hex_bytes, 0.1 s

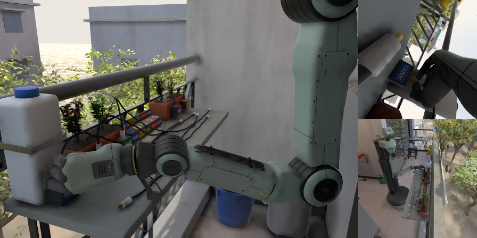R -268 298 590, -79 16 59, -60 -2 -80, 0, tips 24 42 129, 24 68 131, 8 54 76, -14 52 67. Base. Camera 371, 0 28 96, 100 0 0

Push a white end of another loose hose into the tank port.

80B7FD7FD800800800FFF8008008008037F37F3800800800800800800800800800
